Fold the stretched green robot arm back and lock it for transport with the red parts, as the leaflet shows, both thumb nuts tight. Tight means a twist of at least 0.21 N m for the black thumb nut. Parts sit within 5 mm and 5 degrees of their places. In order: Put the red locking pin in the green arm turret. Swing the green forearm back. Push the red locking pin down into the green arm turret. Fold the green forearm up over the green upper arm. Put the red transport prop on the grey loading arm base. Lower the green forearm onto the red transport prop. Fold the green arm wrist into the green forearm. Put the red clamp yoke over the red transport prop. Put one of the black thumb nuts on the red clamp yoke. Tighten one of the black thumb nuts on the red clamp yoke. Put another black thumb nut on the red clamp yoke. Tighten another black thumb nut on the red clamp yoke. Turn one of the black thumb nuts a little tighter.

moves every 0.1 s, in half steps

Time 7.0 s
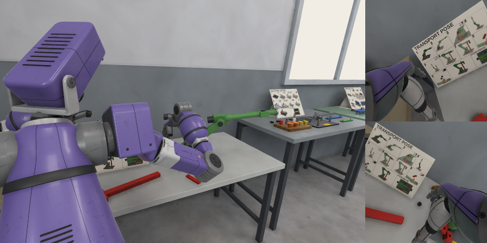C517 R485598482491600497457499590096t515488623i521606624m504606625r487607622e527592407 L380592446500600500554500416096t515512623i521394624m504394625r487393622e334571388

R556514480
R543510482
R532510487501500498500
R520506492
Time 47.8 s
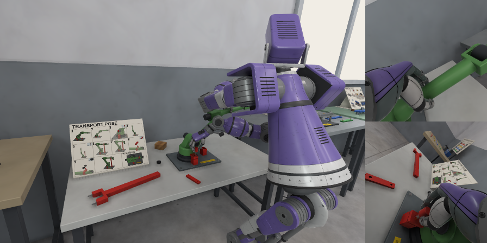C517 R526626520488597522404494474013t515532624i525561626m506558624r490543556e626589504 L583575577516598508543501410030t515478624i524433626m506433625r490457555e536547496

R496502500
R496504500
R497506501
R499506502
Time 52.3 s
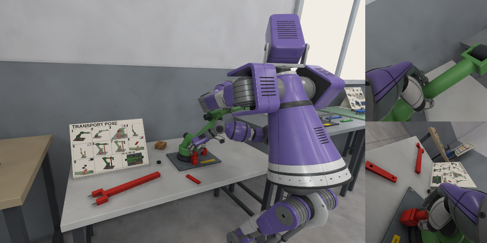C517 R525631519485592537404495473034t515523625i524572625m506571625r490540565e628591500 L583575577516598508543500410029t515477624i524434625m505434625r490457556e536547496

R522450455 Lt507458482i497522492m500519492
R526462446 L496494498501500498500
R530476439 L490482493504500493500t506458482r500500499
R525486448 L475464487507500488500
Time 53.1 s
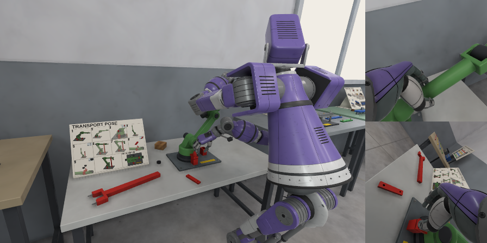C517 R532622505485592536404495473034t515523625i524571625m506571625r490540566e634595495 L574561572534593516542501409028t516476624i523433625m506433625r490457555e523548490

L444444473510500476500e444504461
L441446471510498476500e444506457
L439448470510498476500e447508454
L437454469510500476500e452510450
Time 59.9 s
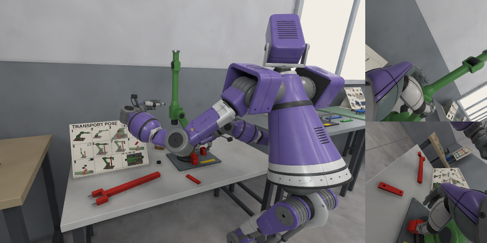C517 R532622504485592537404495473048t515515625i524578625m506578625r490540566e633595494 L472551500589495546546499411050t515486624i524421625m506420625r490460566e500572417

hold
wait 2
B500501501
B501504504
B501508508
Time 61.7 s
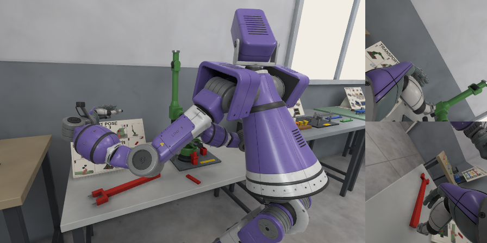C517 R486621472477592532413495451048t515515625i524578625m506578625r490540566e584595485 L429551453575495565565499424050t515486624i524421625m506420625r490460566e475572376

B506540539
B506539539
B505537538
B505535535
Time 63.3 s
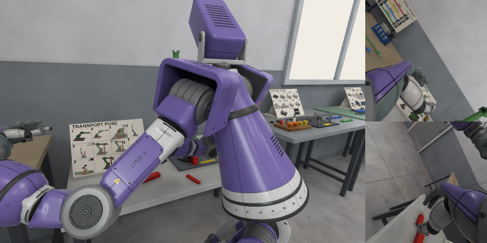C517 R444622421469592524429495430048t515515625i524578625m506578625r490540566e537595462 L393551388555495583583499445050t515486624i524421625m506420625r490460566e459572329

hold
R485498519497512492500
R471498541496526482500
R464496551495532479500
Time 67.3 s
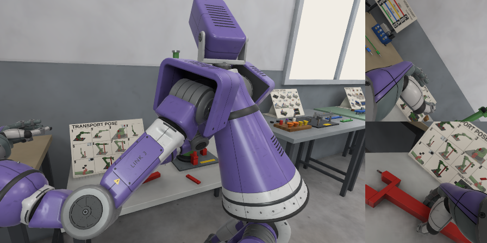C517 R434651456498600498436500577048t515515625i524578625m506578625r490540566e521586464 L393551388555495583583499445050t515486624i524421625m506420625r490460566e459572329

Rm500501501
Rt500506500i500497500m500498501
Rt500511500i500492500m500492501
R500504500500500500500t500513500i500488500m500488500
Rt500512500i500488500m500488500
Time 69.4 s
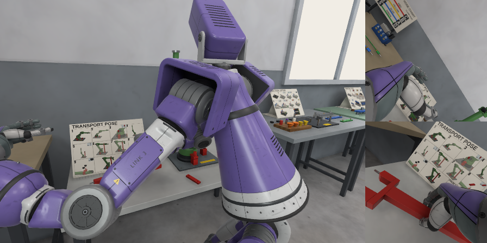C517 R439633457497600490433505574024t514528624i525566625m508567625r490542556e527587473 L393551388555495583583499445072t515497624i524410625m506410625r490460566e459572329

R560404516473486499500e550494565
R568404518469484499500e557492564
R569408516467484498500e555490558
R569406518466484500500e553484553
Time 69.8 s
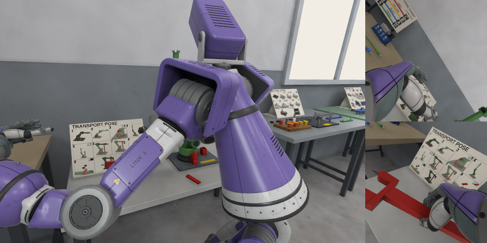C517 R452614459499595470426519565023t513529624i525566625m508568626r490543556e538585485 L393551388555495583583499445072t515497624i524410625m506410625r490460566e459572329

R570406517466484500500t508541480i496478492m497478489e551482549
R569410518466484500500
R570416521466488500500
R571422528465494502500
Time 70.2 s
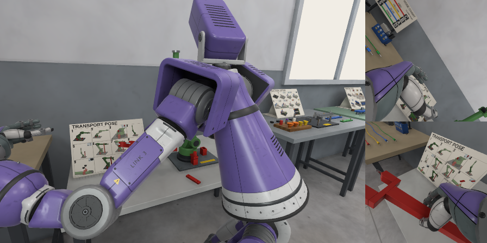C517 R466595462502586449420532551024t514528624i524567625m505567625r490543556e549582495 L393551388555495583583499445072t515497624i524410625m506410625r490460566e459572329

R572430536463500505500
R575436542462506507500
R576442545463510510500
R577444547463512510500
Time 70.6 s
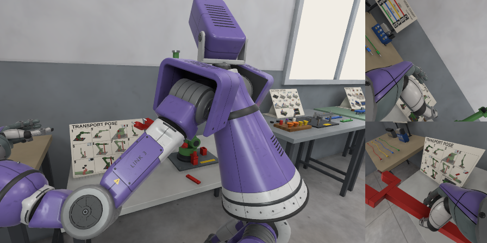C517 R481581469495570429419539544024t514528624i524567625m505567625r490543556e567580499 L393551388555495583583499445072t515497624i524410625m506410625r490460566e459572329

R577446547463512510500
R575446546461512509500
R577446547460512511500e581500470
R571452542465512511500e562506465
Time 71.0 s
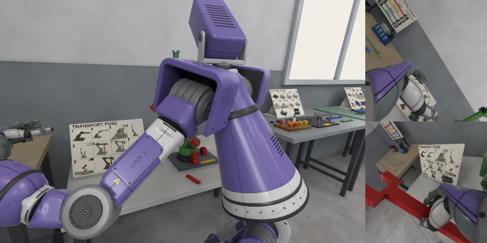C517 R497569478484548414420544540023t514528624i524567625m505567625r490543556e586578496 L393551388555495583583499445072t515497624i524410625m506410625r490460566e459572329

R547468527477508506500
R519486512
hold
hold
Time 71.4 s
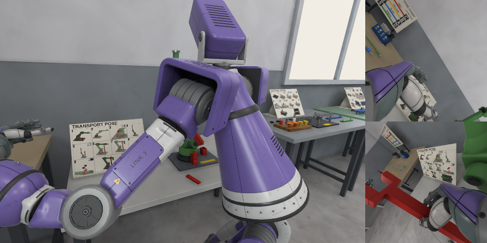C517 R503565481479539410420546539023t514528624i524567625m505567625r490543556e591578493 L393551388555495583583499445072t515497624i524410625m506410625r490460566e459572329

hold
hold
hold
R499498502 L502500501
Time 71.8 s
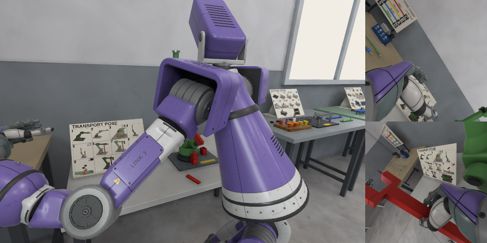C517 R503565481479539410420546538023t514528624i524567625m505567625r490543556e591578493 L393551388555495583583499445072t515497624i524410625m506410625r490460566e459572329

hold
hold
hold
Rt507541480i496477491m500479490 B500499499
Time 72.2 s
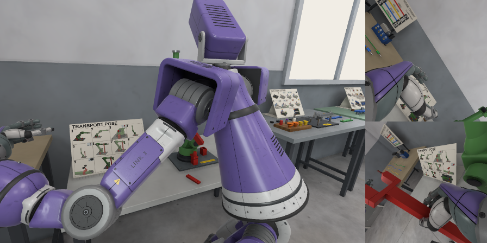C517 R502565481479539410420546538023t514528624i524567625m505567625r490543556e590578493 L393551388555495583583499445073t515497624i524410625m506410625r490460566e459573329

B499495496
R502500501 B499491492
L501498503 B498486488
L501498503 B498481484
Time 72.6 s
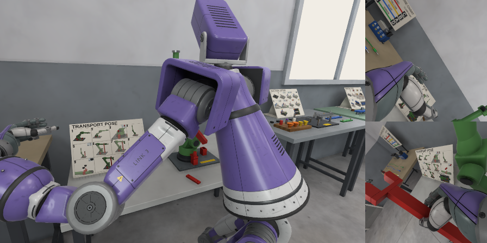C517 R506565485478539411421546540024t514528624i522567625m504567625r490543556e595578494 L395551393557495582582499443073t515497624i524410625m506410625r490460566e460573333

B497476480
B497473477
Rt506540480 B496469474
B495466471
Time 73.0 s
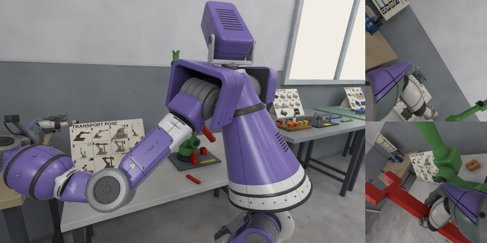C517 R520565495472539412424546545024t514528624i522567625m504567625r490543556e609578499 L403551412562495578578499438073t515497624i524410625m506410625r490460566e463572347

B495465470
B495463468
B495461467
Rt505540481 B495462467
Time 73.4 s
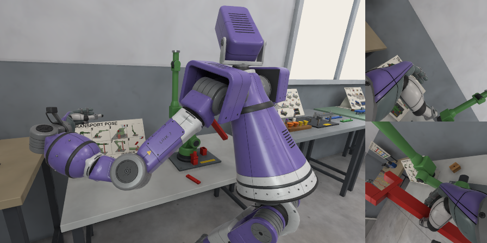C517 R540565509464539415428546552023t514529624i522567625m504567625r490543556e629578504 L416551436569495572572499431073t515497624i524410625m506410625r490460566e470572366

B495462468
B495462467
B495464469
B495467471
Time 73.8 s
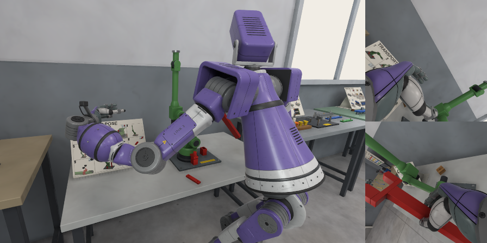C517 R561565520456539419433546559023t513528624i522567625m504567625r490543556e649578507 L431551460575495565565499424073t515497624i524410625m506410625r490460566e478572385

B496470474
B496473477
B497476480
B498481484
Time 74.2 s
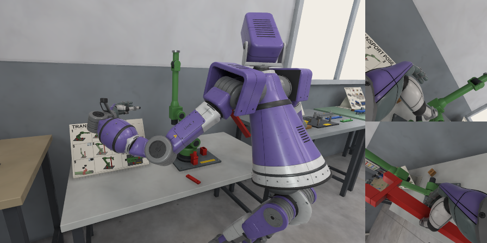C517 R578565527450539422437546563023t513528624i522567625m504567625r490543556e664578508 L444551476580495560560499420073t515497624i524410625m506410625r490460566e486572398

B498485487
B499490492
B500495496
hold
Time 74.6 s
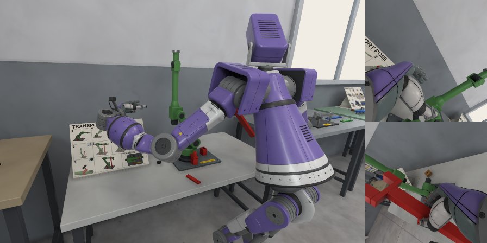C517 R585565530448539424439546565023t513528624i522567625m504567625r490543556e671578509 L449551482581495558558499419073t515497624i524410625m506410625r490460566e489572403

hold
hold
Rt505540481
hold
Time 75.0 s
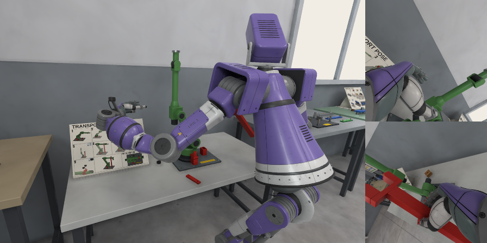C517 R584565530448539424439546565023t513528624i522567625m504567625r490543556e670578509 L449551482581495558558499419073t515497624i524410625m506410625r490460566e489572403

hold
hold
R485508510501506514500 L511480517500502500500
R473518522505512530500 L522460536499504502500
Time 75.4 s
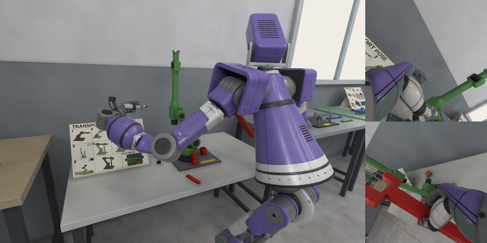C517 R583566530446538425439544566023t513529624i521567625m504567625r490543556e670580507 L449550483582495558558499418073t515497624i524410625m506410625r490460566e489572403

R464524529505516537500 L528448546499504502500
R464524529505516537500 L526448545499504502500
R463524528505516537500 L526450545499504502500
R464524526505516537500 L526450545501504503500
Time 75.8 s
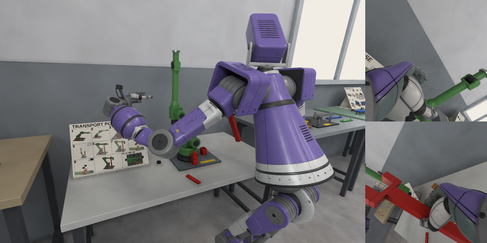C517 R576570536432526431437527573023t513529624i521567625m504567625r490543556e661590496 L455541491583496555555499417073t515497624i524410625m506410625r490460566e486570407

R463524528505516537500 L527450544502504501500
R463524528505516537500 L529450544500504500500
R463524528506516535500 L529450544500504500500
R464524526505516534500 L527450544499504502500
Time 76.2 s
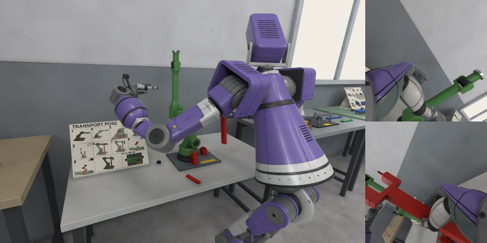C517 R567575543419507441442505581023t512528624i521567625m504567625r490543556e649597487 L461529502585497552552500415073t515497624i524410625m506410625r490460566e483567413

R462524525504516536500e444518473 L527450544499504502500
R461524527505514537500e457510484 L527450544499504502500
R464524526505514534500e460506495 L527450544500506500500
R466526525506514532500e456506497 L529448544500506500500
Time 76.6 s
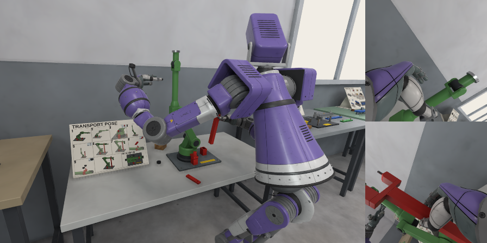C517 R559580549414487450451488587023t512528624i521567625m504567625r490543556e638600484 L467518511587498548548500413073t515497624i524410625m506410625r490460566e479562420

R472528519505512525500e463506501 L527452544499504502500
R479528514503508520500e475502505 L527450544499504502500
R490530506e495498509 L528450542500504500500
R496530503499502502500e509498509 L527454539500504500500
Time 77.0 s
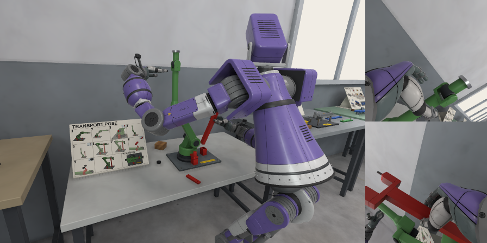C517 R555585552414475455459479589023t512528624i521567625m504567625r490543556e633600485 L473508520589499545545500411073t515497624i524410625m506410625r490460566e477556429

R500520500e511498506 L518470525
Re506500501
L498498499500500500500
hold
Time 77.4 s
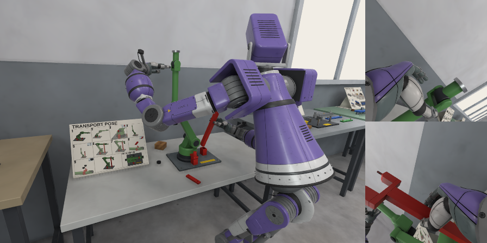C517 R555588553414475455460480589023t512528624i521567625m504567625r490543556e634600485 L475504523590499544544500410073t515497624i524410625m506410625r490460566e476554433

hold
R504502500e506498501
R506508501497502501500e512498502
R506512501e514498503
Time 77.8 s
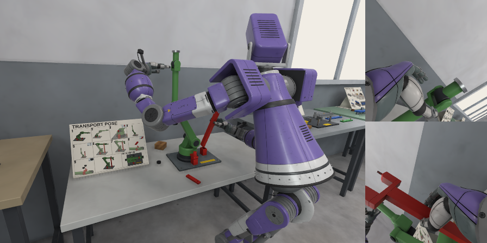C517 R555589553414475456460480590023t512528624i521567625m504567625r490543556e635600485 L475504523590499544544500410073t515497624i524410625m506410625r490460566e476554433

R503512499e512500504
R504510497e512498504
R506510497e512498502
R513506493e514498496
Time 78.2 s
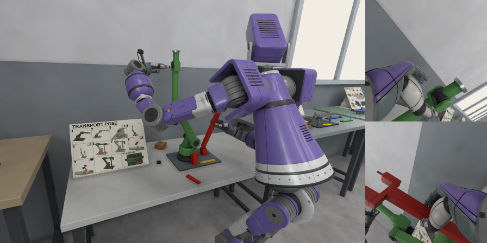C517 R556591553414474457460481590023t512528624i521567625m504567625r490543556e638600486 L475504523590499544544500410073t515497624i524410625m506410625r490460566e476554433

R515504490
R505496494498500495500
R489494499496500486500
R469490507492500476500
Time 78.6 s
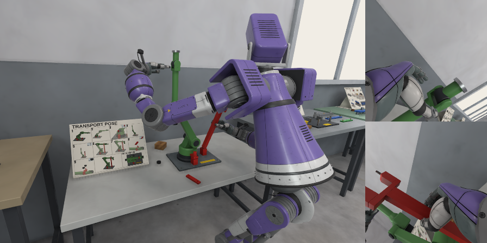C517 R557592551413476457460483590023t511528624i521566625m504567625r490543556e641599485 L475504523590499544544500410073t515497624i524410625m506410625r490460566e476554433

R458490512491500470500
R454490514493500471500
R457494513492500476500
R466498514496500482500
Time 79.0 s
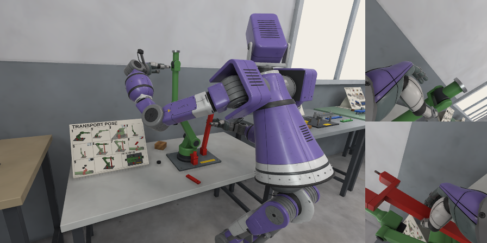C517 R548591554410492457457498590023t511528624i522566625m504567625r490543556e646596494 L475504523590499544544500410073t515497624i524410625m506410625r490460566e476554433

R474502511498500487500
R483506507
R486506504
R492504503
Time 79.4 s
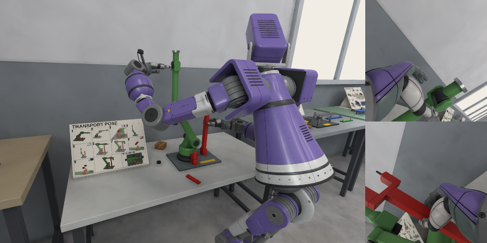C517 R544592556410497457457501590023t511528624i521566625m504567625r490543556e646595498 L475504523590499544544500410073t515497624i524410625m506410625r490460566e476554433

hold
hold
hold
R500506500t508540482
R499516502
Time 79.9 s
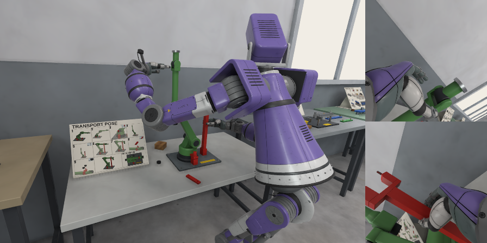C517 R543593556410497457457501590023t512528624i521566625m504567625r490543556e645595498 L475504523590499544544500410073t515497624i524410625m506410625r490460566e476554433

R499524502
R497528501
R498528499
R500528500
